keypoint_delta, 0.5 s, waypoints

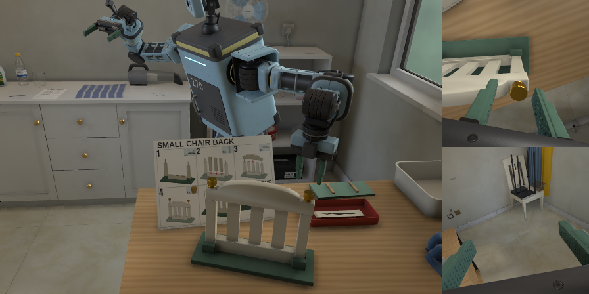R -496 273 1587, -40 29 -87, -92 -9 39, 110. L 252 510 884, 1 100 1, 87 -1 -50, 46. Base. Camera 812, 1 43 90, 100 -3 0

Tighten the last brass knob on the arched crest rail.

R500499500 L498496492500499563499499433 B500500500
